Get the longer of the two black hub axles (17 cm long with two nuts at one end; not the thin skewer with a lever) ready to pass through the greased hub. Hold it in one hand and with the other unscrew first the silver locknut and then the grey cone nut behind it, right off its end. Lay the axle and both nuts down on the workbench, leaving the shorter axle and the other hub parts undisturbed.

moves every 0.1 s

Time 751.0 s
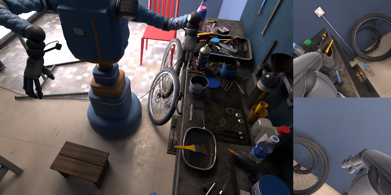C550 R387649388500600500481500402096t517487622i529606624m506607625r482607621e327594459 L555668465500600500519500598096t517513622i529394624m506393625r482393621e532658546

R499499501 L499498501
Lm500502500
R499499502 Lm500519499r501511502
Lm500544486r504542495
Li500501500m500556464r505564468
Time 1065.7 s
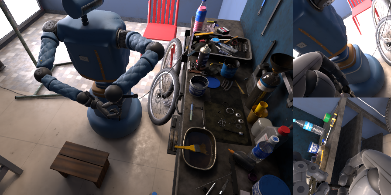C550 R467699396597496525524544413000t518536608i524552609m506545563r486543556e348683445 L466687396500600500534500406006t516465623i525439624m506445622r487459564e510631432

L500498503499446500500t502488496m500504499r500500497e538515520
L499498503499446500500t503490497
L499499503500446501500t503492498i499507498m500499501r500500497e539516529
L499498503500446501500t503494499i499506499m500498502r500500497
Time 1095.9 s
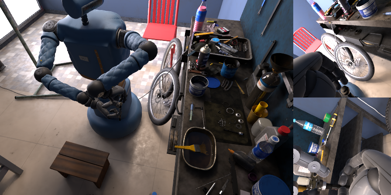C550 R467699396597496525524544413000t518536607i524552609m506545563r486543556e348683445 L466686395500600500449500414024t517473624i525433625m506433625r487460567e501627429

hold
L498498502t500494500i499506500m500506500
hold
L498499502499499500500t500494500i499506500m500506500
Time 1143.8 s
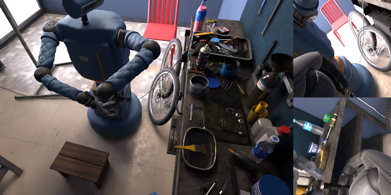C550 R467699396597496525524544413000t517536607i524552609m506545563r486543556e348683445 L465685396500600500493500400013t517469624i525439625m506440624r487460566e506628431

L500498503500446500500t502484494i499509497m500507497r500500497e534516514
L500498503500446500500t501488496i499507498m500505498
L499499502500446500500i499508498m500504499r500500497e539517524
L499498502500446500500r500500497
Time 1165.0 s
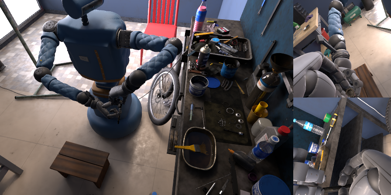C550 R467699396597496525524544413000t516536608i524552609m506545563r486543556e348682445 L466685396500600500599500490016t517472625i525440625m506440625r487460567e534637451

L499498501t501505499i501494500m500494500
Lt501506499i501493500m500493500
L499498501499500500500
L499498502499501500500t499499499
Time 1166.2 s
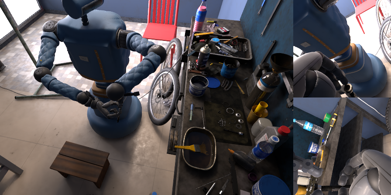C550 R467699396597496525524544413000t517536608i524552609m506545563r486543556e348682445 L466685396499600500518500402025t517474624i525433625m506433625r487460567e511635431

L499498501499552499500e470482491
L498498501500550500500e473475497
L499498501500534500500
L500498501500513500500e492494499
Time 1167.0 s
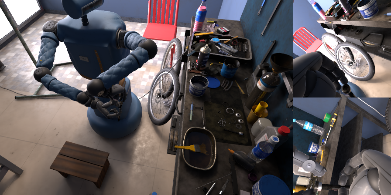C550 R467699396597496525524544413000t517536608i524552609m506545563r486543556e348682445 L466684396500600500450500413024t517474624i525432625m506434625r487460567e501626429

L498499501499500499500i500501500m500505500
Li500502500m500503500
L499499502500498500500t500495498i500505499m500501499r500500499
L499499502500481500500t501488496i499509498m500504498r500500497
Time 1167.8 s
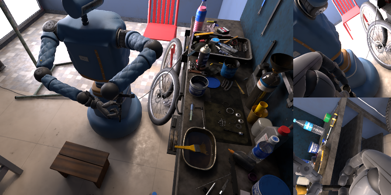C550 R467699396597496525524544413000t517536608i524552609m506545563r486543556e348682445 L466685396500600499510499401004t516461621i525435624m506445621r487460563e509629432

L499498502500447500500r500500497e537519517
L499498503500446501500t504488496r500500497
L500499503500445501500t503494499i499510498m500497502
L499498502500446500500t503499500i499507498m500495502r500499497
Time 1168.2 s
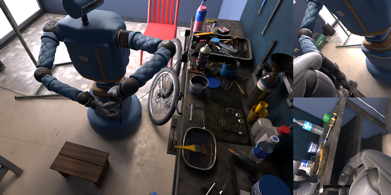C550 R467700396597496525524544413000t516537607i524552609m506545563r486543556e348683445 L466684396500600499586500449000t517457620i525442623m506447621r487460559e527635443

L499500502500447500500t500500501i500501500m500496502
L499501502500450500500t500499500m500498501
L499502502500455500500r500499499e519505526
L498502502500459500500t500501500i500499501r500498499
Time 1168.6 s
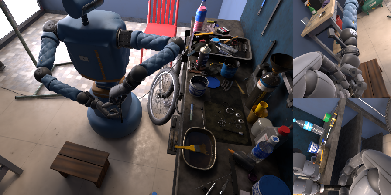C550 R467699396597496525524544413000t516537607i524552609m506545563r486543556e348683445 L465684396500600500598500522000t517459621i524443623m506443623r487459557e539638457

L498502503500462500500t500502501i500498501m500499501
L499502503500464499500t500503501i500497501m500498501r500500501e507506510
L499502502500464499500t500503501r500501502e503509502
Rt508515494 L499502501500463499500t500503501i500498501r500501503
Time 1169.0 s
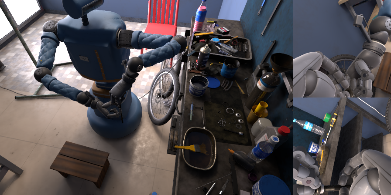C550 R466699396597496525524544413000t516537607i524552609m506545563r486543556e348683445 L465684397499600500570500571005t517462622i525441624m506442624r487458557e542642463

L499502501500463499500t500505502m500498501r500502508e497500493
L499502501499462499500r500502508
L499503501500471499500t501504501
L500502501500487499500r500500503
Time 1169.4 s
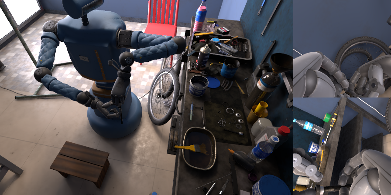C550 R466699396597496525524544413000t516537607i524552609m506545563r486543556e348683445 L465684396499600500525501597011t515467624i525440625m506440624r487460565e540640459

Lt502501500
Lt502500500
L500502502500500498500
Lt502499500
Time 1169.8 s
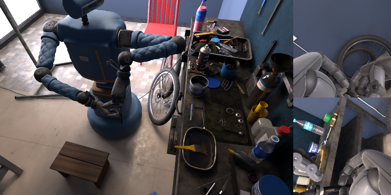C550 R467699396597496525524544413000t516537607i524552609m506545563r486543556e348683445 L465684396499600500522501597012t516468624i525440625m506440624r487460567e540640459

Lt502499500
R499498503 L499498501500500500500
Lt501498500
L500500501
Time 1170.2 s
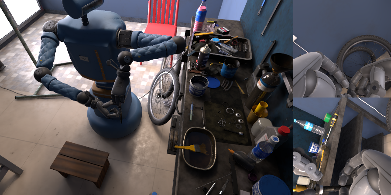C550 R467699396597496525524543413000t516537607i524552609m506545563r486543556e348682445 L464683396498600500522501598011t518467624i525440625m506440624r487460567e540640459

hold
hold
L500500502500500498500t500505500i500495500m500495500
Lt500508500i501493500m500493500
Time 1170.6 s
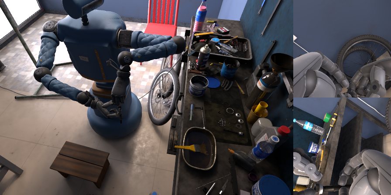C550 R466699396597496525524544413000t516537607i524552609m506545563r486543556e348682445 L465683396499600500522501598010t518466624i525440625m506440624r487460567e540639459

L499499501t500509500
L499499501500503499500t500508500
L500499501500517499500t500504500
L500499501500532499500t499499500
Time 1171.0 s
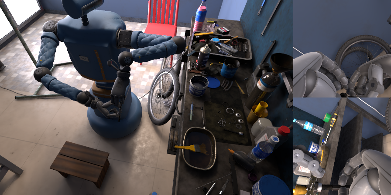C550 R466699396597496525524544413000t517536608i524552609m506545563r486543556e348682445 L465684397501600500533500594027t517476624i525433625m506433624r487460567e540641460

L501499501500538500500
L500499501500539500500
L500498501500539500500
L500499501500540500500
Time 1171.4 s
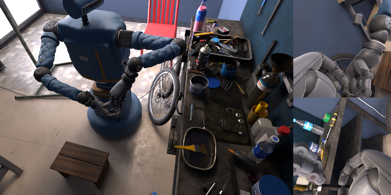C550 R467699396597496525524544413000t517536608i524552609m506545563r486543556e348682445 L465684397501600501580499560025t517474624i525433625m506433625r487460567e542644461

L500499501499541500500e491505481
L500499501499544499500t500499500
L500500501500547499500
L500499501500549500500
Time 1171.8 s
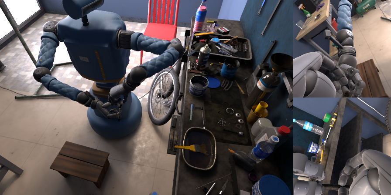C550 R467699396597496525524544413000t517536608i524552609m506545563r486543556e348682444 L466684396501600500600499498024t517474624i525433625m506433625r487460567e536645452

L500499501500550500500
L500499501500551500500
L499499501500550499500e463496466
L499499501500550499500
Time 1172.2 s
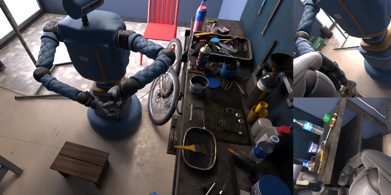C550 R467699396597496525524544413000t517536608i524552609m506545563r486543556e348682444 L466684396500600500571500429024t517473624i525433625m506433625r487460567e523644437

L500499501500550499500e463494474
L500500501500548499500e466492479
L499499501499544499500e469477486
L499499501499541499500e471464493
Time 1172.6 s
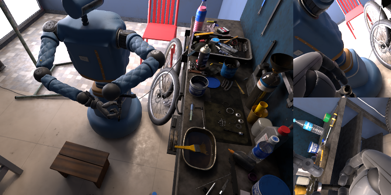C550 R467699396597496525524544413000t517536608i524552609m506545563r486543556e348682445 L466685396500600500506500400024t517473624i525433625m506433625r487460567e510639429

L500498501499544499500e470461498
L500498501500544499500e475470500
L499499500500528499500
L499498501500510500500
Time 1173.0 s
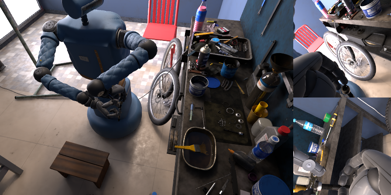C550 R466699396597496525524544413000t517536608i524552609m506545563r486543556e348682445 L466685396501600500451500413024t517473624i525433625m506433625r487460567e501626429

hold
hold
L500500502
L502501503
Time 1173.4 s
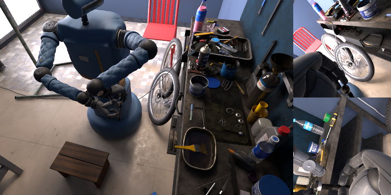C550 R467699396597496525524544413000t517536608i524552609m506545563r486543556e348682445 L466685396501600500450500414024t517473624i525433625m506433625r487460567e501626429

L503501503500499501500
L503501503
L502500503
hold
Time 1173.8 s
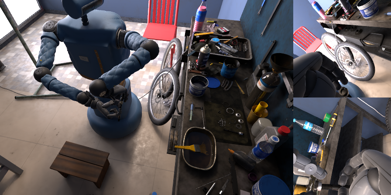C550 R467699396597496525524544413000t517536608i524552609m506545563r486543556e348682445 L467686397500600500450500413024t517473624i525433625m506433625r487460567e503627430

hold
Lt500497500i500503500m500503500
Lt500495500i500505500m500505500
L499498501499500500500t500495500
Lt500495500i500505500m500505500
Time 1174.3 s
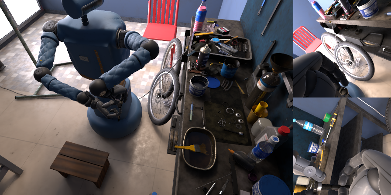C550 R467699396597496525524544413000t517536608i524552609m506545563r486543556e348682445 L467686396500600500450500413016t517470624i525437625m506437625r487460567e503627430

Lt500497499i500501499m500501499
Lt501489497i500505499m500505498r500500498
L498498501t501487495i500506498m500505497r500500497
L496498500t501490497i500504499m500504499
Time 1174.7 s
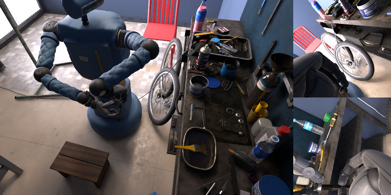C550 R467699396597496525524544413000t517536608i524552609m506545563r486543556e348682445 L467686396500600499451499413009t517465622i525439624m506440623r487460564e503627430

L495498500t501490497i500506498m500505498r500500497
L495498500500497500500t501489497r500500497
L496498501500477500500i499508498m500506498e498501499
L498498502500456500500t501488496r500500497e507503502
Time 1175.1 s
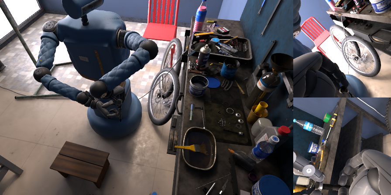C550 R466699396597496525524544413000t517536607i524552609m506545563r486543556e348682445 L465686396500600499473499404008t517464623i525439624m506441624r487460561e502627429

L500498502500448500500t501489496
R501497503 L500499502500446501500t501488496r500500497
L499499502499446501500e535517514
L499498502499446500500
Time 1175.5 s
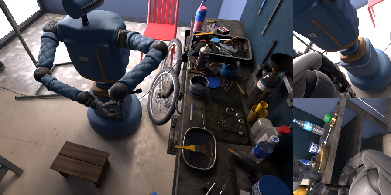C550 R466699396597496525524544413000t517536607i524552609m506545563r486543556e348682445 L466686396500600499552499415008t517465623i525439624m506441624r487460558e514631435

L500498503500446500500t501489496r500499499e539517524
L499498503500446501500i500506498m500504499
L499499502500446501500t501490497
L498498502500447500500m500503499r500499499
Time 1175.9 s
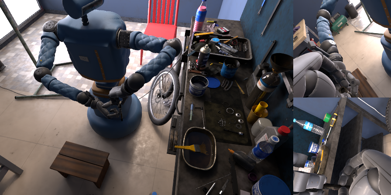C550 R467699396597496525524544413000t517536607i524552609m506545563r486543556e348683445 L466686396501600499598499481009t517466623i525440624m506441624r487459558e532637448

L498498502500451501500e523504530
L498499502500456501500
L498498501500459501500i500504499r500499499
L498499501500462501500
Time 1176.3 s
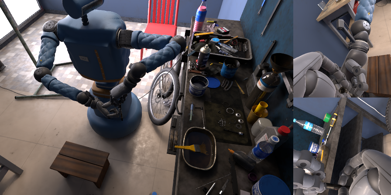C550 R466699396597496525524544413000t517536607i524552609m506545563r486543556e348683445 L465685397500600499592500539009t517466623i525441624m506441624r487458557e541640460

L498499502500464500500t502490497e506509507
L498498502500463500500
L499499501500462500500e499502497
L499498501500463500500
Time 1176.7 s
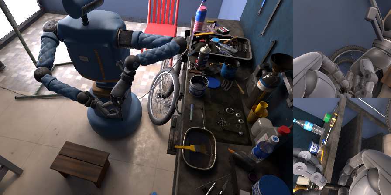C550 R467699396597496525524544413000t517536607i524552609m506545563r486543556e348683445 L465685397500600499557501582009t517466623i525440624m506441624r486457556e542642463

L499499501501461500500
L498499500501458500500
L498499500500456500500
L499499500500453500500
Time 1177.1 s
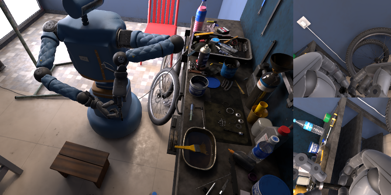C550 R466699396597496525524544413000t517536607i524552609m506545563r486543556e348683445 L465685396499600499498501600009t517466623i525440624m506441624r486457556e537636455

L499499501501450499500
L499499500501447499500
L499499500501446499500e453479466
L499499501501445499500e453479472
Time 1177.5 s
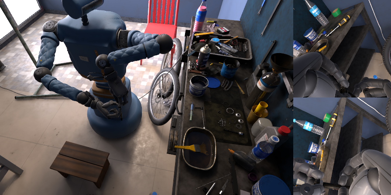C550 R466699396597496525524544413000t517536607i524552609m506545563r486543556e348683445 L465685396499600499421500562009t517466623i525440624m506441624r486457556e520626441

L499499501501445499500e453479478
L499498501501445499500e457480484
L499498502501448500500e463486488
L499498502500466500500
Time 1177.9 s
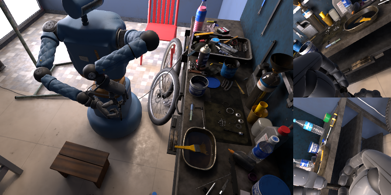C550 R466699396597496525524544413000t517536607i524552609m506545563r486543556e348682445 L465685396499600499401499489009t517465623i525439624m506441624r486457556e503618435

L499499501500487499500
hold
L498498502501500500500
hold
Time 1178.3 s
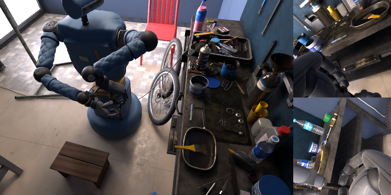C550 R467699396597496525524544413000t517536607i524552609m506545563r486543556e348682445 L465685396500600499401500484009t517465623i525439625m506441624r486457556e501618434

L499499501t501493498
Lt500498499i500502499m500501499
L499499501501500500500t500501500i500499500m500499500
Lt500501500i500499500m500499500
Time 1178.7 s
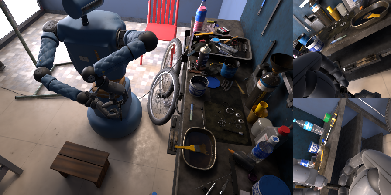C550 R466699396597496525524544413000t517536607i524552609m506545563r486543556e348682445 L465685396500600500401500484011t517466623i525438625m506439624r486457556e501618434

L499498502500503500500t500502500i500498500m500498500
L499498502500521500500t500503500i500498500m500498500e506496505
L499498502500542500500t500505500i500496500m500495500r500500501
L499498502500552500500t500505501i500496500m500495500r500501505
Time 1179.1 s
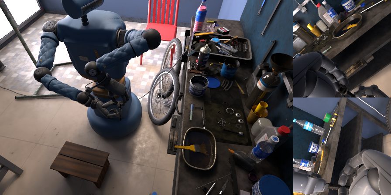C550 R467699396597496525524544413000t517536607i524552609m506545563r486543556e348682445 L465685396500600501401500517017t517469623i525435625m506436624r486457556e505617436

L499499502500554501500t500504501i500496500m500495500r500501506e535506519
L499499502500554501500i500499500m500497500r500501505
L498498503500554500500t500502500m500498500r500501505e546528522
L499498502499553500500t500501500r500501505
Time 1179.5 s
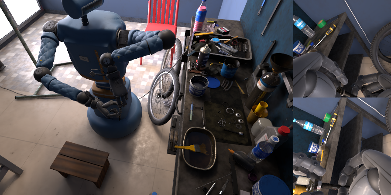C550 R467699396597496525524544413000t518536608i524552609m506545563r486543556e348682445 L464685396500600501455499589025t517473624i525432625m506431625r487459563e523623446

L500499502499551500500m500501500r500501504
L500498502500548500500m500502500
L500498502500545500500e526526525
L500499502500543500500
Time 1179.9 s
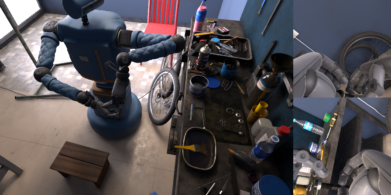C550 R467699396597496525524544413000t518536608i524552609m506545563r486543556e348682445 L465685397500600500525500597025t517474624i525433625m506432624r487460566e539637458

L500499501500541500500
L501499501500539501500
L501498501500539500500
L500498501500539500500
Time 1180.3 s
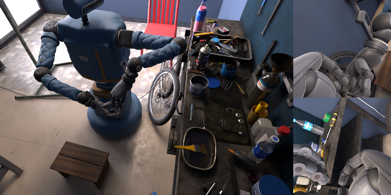C550 R467699396597496525524544413000t518536608i524552609m506545563r486543556e348682445 L465685397500600501571500571025t517474624i525433625m506433624r487460566e542643462

L499499501500539500500e495506486
L500499501499541500500e492508481
L500499502499544500500
L500498502500546500500
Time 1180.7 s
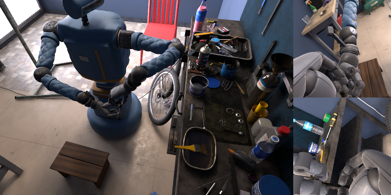C550 R467699396597496525524544413000t518536608i524552609m506545563r486543556e348682445 L466685397500600501600500507025t517474624i525433625m506433624r487460566e539645455

L499498501500550500500
L499499501499554500500
L499499501499555500500
L499499501500554499500e460496464
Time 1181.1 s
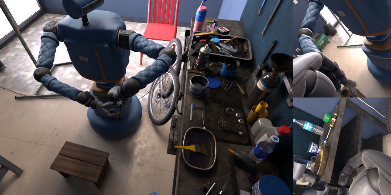C550 R467699396597496525524544413000t518536608i524552609m506545563r486543556e348682445 L466685396499600500574501433025t517474624i525433625m506433624r487460566e526645440

L499499501500554499500
L499498501499553499500e462495474
L500499501499548499500e467486482
L500498501499544499500e469472488
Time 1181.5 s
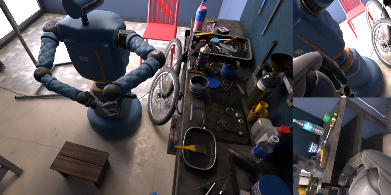C550 R467699396597496525524544413000t518536608i524552609m506545563r486543556e348682445 L465686396499600500515501401025t517474624i525433625m506433624r487460566e512641430

L499498501499546499500e467463495
L499498501499550499500e470464498
L499497501500537499500e480479499
L500498501500515500500
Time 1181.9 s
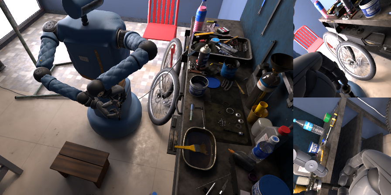C550 R466699396597496525524544413000t518536608i524552609m506545563r486543556e348682445 L465685396500600501452501412025t517474624i525433625m506433624r487460566e501627429

hold
L499499501500500500500
hold
hold
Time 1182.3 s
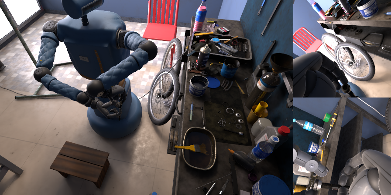C550 R467699396597496525524544413000t518536608i524552609m506545563r486543556e348682445 L465685396500600501450501414025t517474624i525433625m506433624r487460566e501627429

R500497503500500498500
R500498503501500495500
R500499503502500493500
R499499503502500491500
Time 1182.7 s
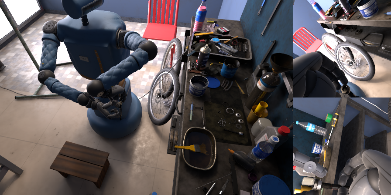C550 R467699396596488525527543414000t518536608i524552609m506545563r486543556e349690448 L465685396500600501450500414025t517474624i525433625m506433624r487460566e501627429

R500498503502500491500
R499498503501500492500e510522514 L500498502
R499498502501500495500
hold
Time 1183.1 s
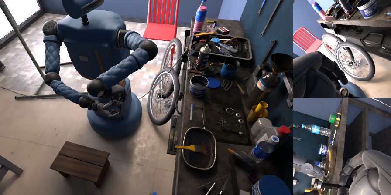C550 R467699397595478524532543415000t518536608i524552609m506545563r486543556e352700453 L465685396500600501450500413025t517474624i525433625m506433624r487460566e501627429

hold
hold
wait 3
R499498501
hold
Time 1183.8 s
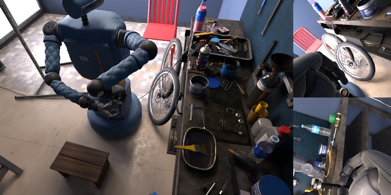C550 R467699396595478524532543415000t518536608i524552609m506545563r486543556e352700454 L465685396500600501450500413025t517474624i525433625m506433624r487460566e501627429

hold
Lt500498500i500501500m500501500
L500498501499499500500t500495500i500505500m500505500
Lt500495500
L499498501499496500500t500495500i499505500m500505500
